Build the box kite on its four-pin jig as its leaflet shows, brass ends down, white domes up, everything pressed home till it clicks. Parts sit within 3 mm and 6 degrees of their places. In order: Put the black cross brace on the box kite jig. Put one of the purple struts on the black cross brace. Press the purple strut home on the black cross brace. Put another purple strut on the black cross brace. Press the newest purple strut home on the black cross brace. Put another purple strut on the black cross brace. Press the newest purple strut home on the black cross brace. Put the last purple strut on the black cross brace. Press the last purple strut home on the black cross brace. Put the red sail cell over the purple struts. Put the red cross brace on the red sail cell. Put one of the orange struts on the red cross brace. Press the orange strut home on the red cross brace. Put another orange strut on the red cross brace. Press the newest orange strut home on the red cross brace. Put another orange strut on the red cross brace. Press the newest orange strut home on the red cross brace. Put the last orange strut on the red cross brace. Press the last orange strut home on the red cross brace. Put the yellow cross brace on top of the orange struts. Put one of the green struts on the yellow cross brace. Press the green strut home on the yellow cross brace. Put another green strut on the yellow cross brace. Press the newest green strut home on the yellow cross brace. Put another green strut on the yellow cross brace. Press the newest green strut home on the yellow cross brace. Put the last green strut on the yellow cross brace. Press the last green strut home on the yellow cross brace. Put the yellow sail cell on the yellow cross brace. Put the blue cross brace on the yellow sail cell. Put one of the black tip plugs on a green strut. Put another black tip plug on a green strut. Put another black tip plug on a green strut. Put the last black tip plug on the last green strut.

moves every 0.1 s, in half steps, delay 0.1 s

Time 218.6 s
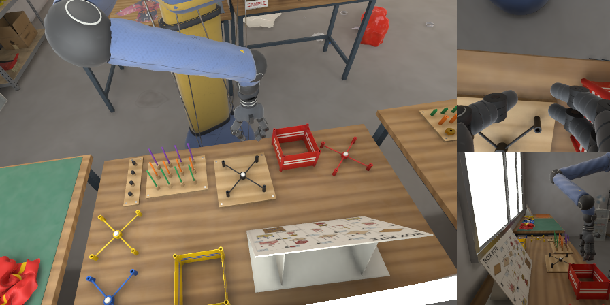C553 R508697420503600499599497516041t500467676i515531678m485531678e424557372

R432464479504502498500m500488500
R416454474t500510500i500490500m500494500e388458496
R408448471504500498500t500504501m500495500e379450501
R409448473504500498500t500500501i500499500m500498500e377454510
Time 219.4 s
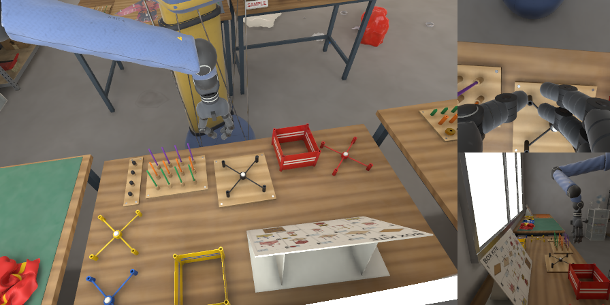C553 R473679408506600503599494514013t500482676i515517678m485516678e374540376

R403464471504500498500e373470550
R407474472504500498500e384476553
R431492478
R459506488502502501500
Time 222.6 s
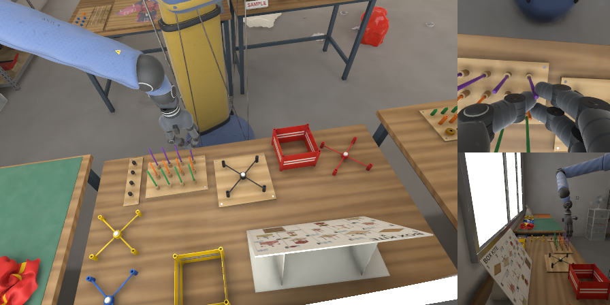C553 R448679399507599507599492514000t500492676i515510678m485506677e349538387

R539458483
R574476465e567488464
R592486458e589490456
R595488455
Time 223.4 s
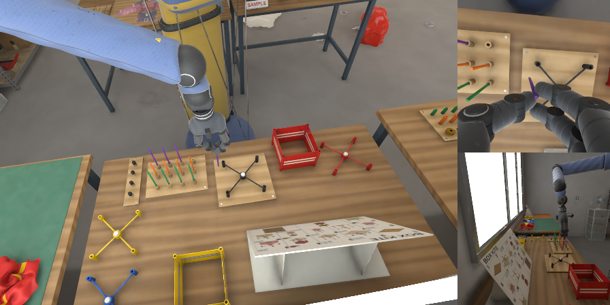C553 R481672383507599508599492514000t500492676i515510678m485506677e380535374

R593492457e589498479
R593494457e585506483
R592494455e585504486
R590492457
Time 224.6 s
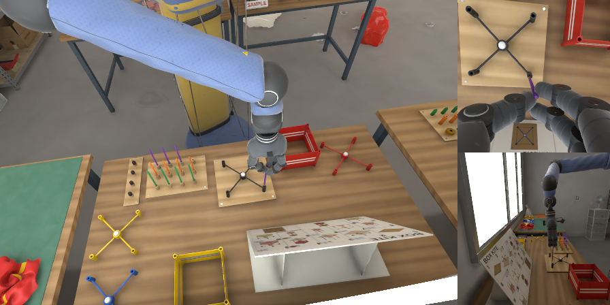C553 R519674364507599508599492514000t500492676i515510678m485506677e417538369

R500502503
R500506503501500498500e506504499
R500508503
R499506502501500498500i500493497
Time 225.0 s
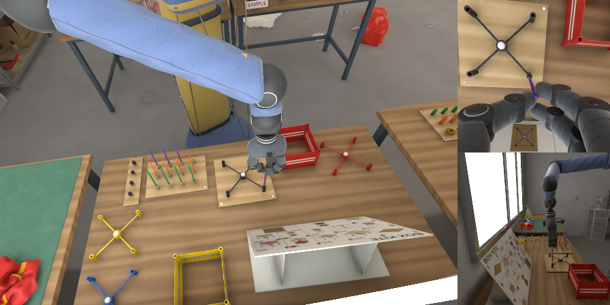C553 R520675364508599508599491514000t500492676i515510678m485506677e418538369

R499506502
R500506503
R502506504
R500506503
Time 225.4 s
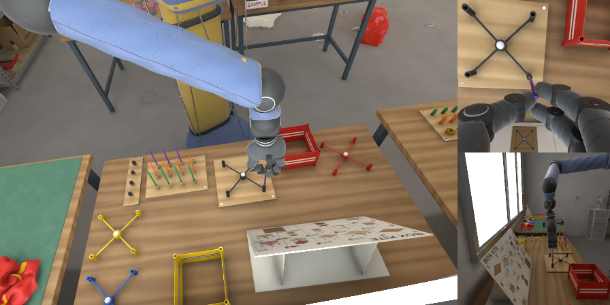C553 R519677364508599509599491514000t500492676i515510678m485506677e418539369

R500506503
R500506503
R500506503500500500500
R502506501
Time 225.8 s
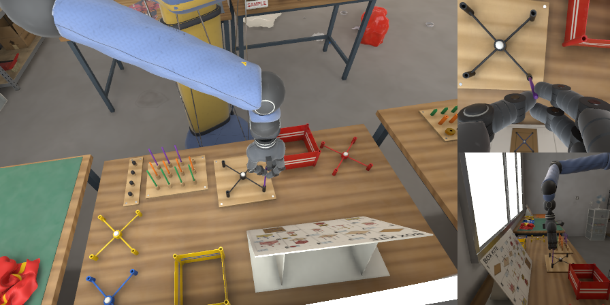C553 R519679364508599509599491514000t500492676i515510678m485506677e418541369

hold
R500498503
hold
hold
R500498503t500503499i500495498
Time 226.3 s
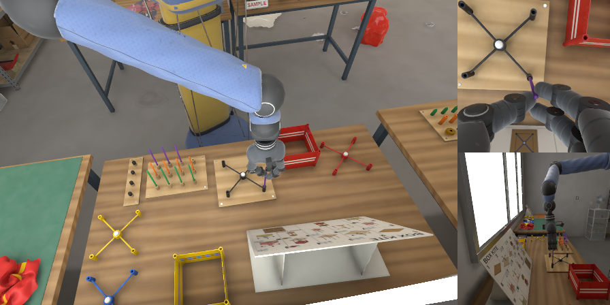C553 R519680364508599509599491514000t500491676i515510678m485506677e418541369

R500500503t500501500i500498500m500499500
Rt500499500i500501500m500501500
Rt500498500i500502500m500503500
Rt500497500i500503500m500504500
R500496503t500496500i500504500m500505500
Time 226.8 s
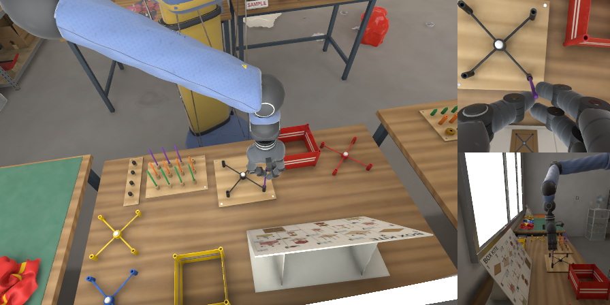C553 R519680364508599509599491514000t500490677i515512679m485507677e418541369

R500482503t500491500i500507500m500508501
R500468503t500493500i500504500m500508501
R506458502
R513460500
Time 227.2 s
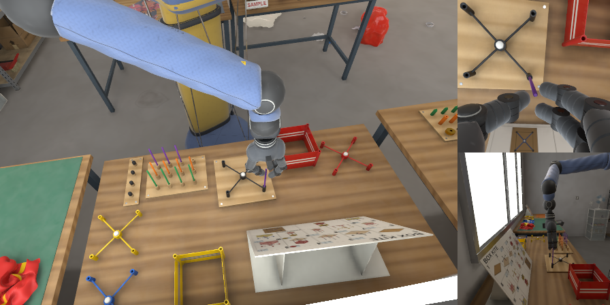C553 R519676364508599509599491514012t500482677i515517679m485515678e417539369

R524474499502500501500
R530490498e536496500
R521498499
hold
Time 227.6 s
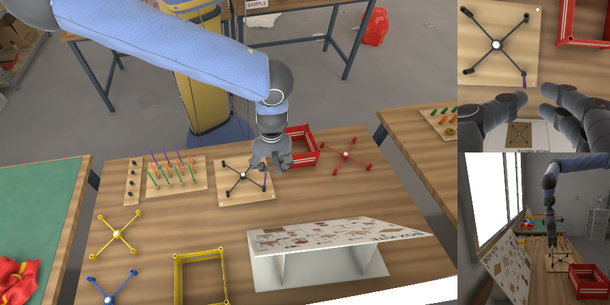C553 R524672363508599510599491514014t500481677i515517679m485517678e422537369

hold
hold
R501496506
R500500516
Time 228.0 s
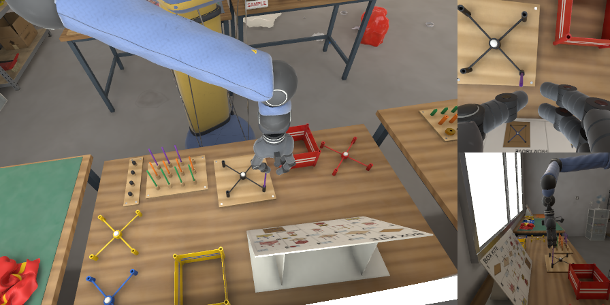C553 R524672363508599510599491514014t500481677i515517679m485517678e422537369

R500504526
R500506523
R500506510
R500508503
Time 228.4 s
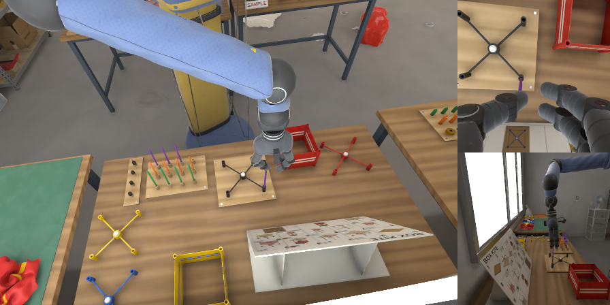C553 R524673366508599509599491514013t500482676i515517679m485517678e421538369

R500508503
hold
Rt500496502
Rt500495502
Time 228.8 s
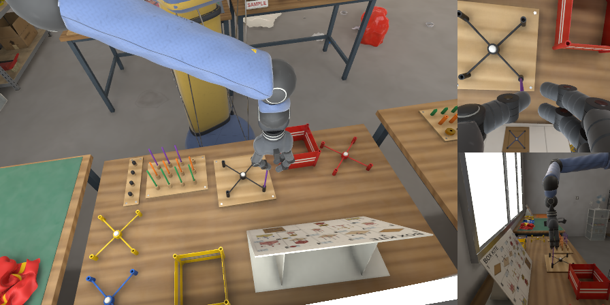C553 R524674366507599509599491514010t500485675i515517679m485517678e422538369

R498506503t500494502
hold
Rt500493503
Rt500493503
Rt500492503
Rt500492503
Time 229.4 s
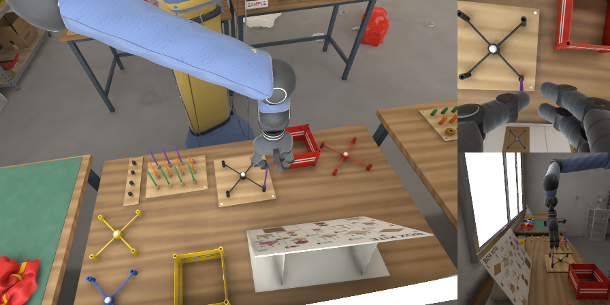C553 R524673366507599509599491514012t500483675i515517679m485517678e422538369

hold
hold
Rt500493504
hold
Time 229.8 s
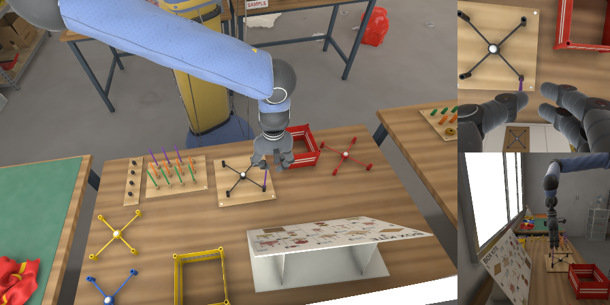C553 R524673366507599509599491514014t500481676i515517679m485517678e422538369

R499510504
hold
Rt500494502
R499508504
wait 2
R499498504
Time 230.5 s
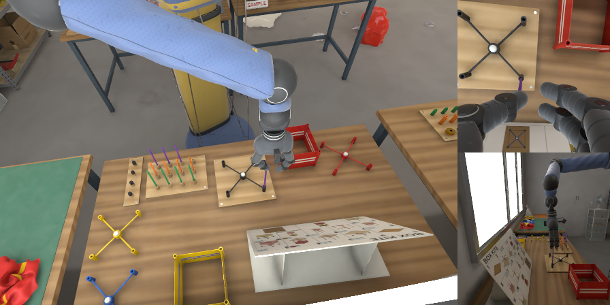C553 R524673366507599509599492514014t500480677i515517679m485517678e422538369

R498494506
R498478506t500497501
R492458507t500504498
R463460517t500505498
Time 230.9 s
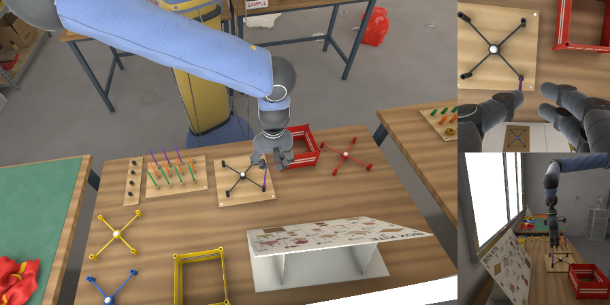C553 R524669367508599509599491514018t500476678i515517679m485517678e419536369

R429478528
R409494535500500500500t500502499e415492504
R402502537e413496507
R399506540e406504512
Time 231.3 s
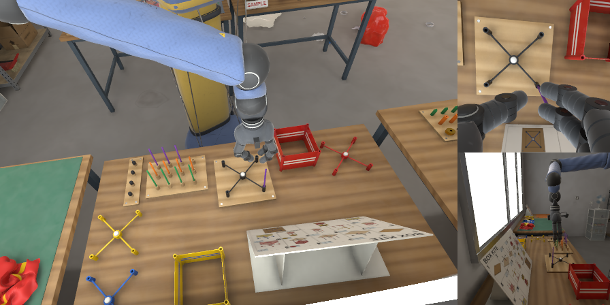C553 R506667373508599509599491514014t500481677i515517679m485517678e402533370

R399508540e406502515
R400506538499500502500
R400506538
R400504538
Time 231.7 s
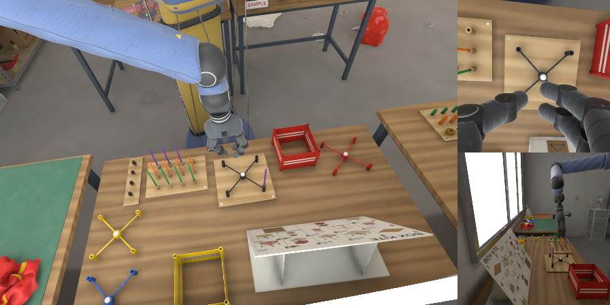C553 R484669380508599508599491514014t500481677i515517679m485517678e381534374

R399506540
R400506538e406502535
R400506538e405498539
R400506538e405502545
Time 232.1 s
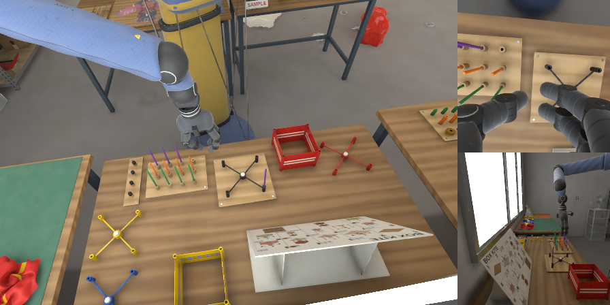C553 R462670388508599508599491514014t500481677i515517679m485517678e360534381

R399508540499502502500e405502549
R403506538
R410506536
R433512526
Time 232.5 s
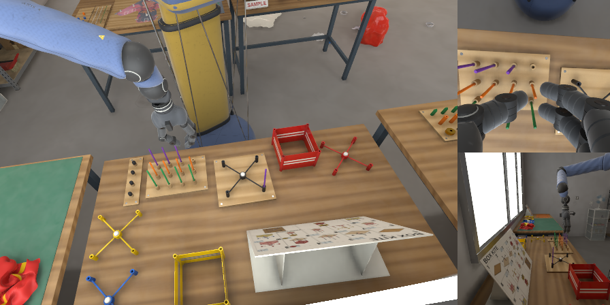C553 R439673397508599507599491513014t500481677i515517679m485517678e340534392

R462518516
R485512506
hold
R500498503
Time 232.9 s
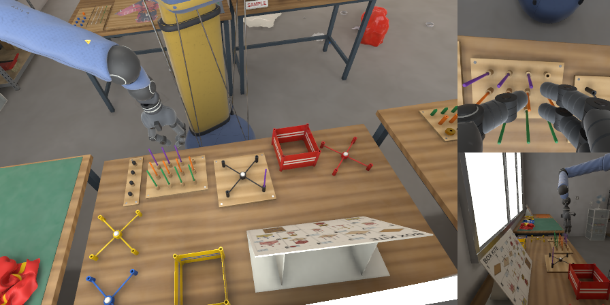C553 R436675397507599507599492513014t500481677i515517679m485517678e336536395

hold
R499500504
R499512504
R499526504
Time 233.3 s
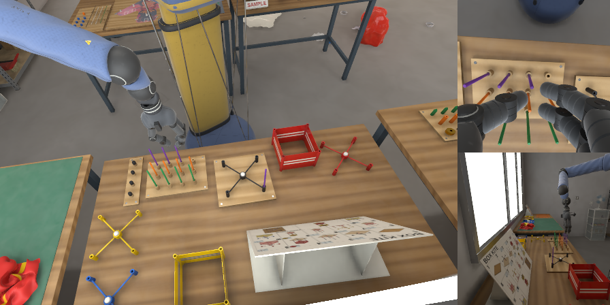C553 R435676398507599507599492513014t500481677i515517679m485517678e336536395

R500532503500498500500
R500532503e509510495
R499528504e509506495
R500522503
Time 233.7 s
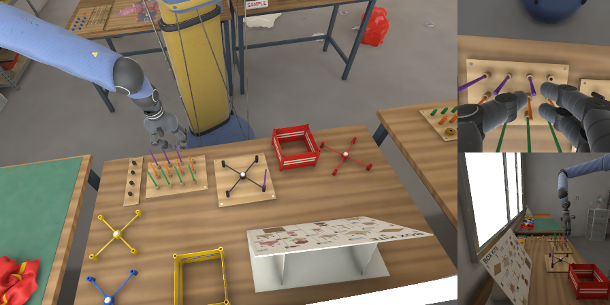C553 R435684398507599508599492514014t500481677i515517679m485517678e339538393

R499512502
hold
R500498503
hold
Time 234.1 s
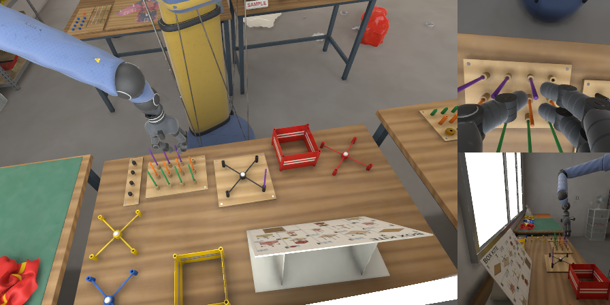C553 R435686398507599507599492514014t500481677i515517679m485517678e339539393

Rt500504500i500495500m500496500
R503496502t500505500i500494500m500495500
R504496501t500505500i500494499m500495500
Rt500505500i500494499m500495500
Rt500505500i500494500m500495500
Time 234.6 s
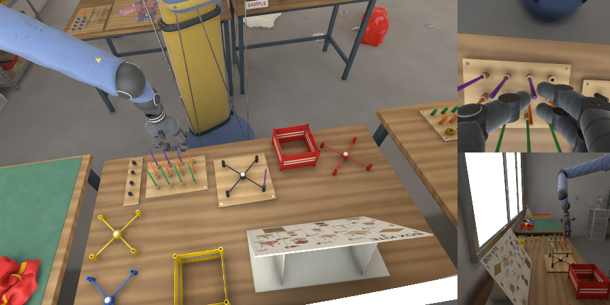C553 R436686397507599507599492514002t500487677i515511678m485512678e340539393

Rt500505500m500495500
Rt500501499i500499499m500499499
Rt500503498i500497498m500498499
Rt500505497i500496497m500498498
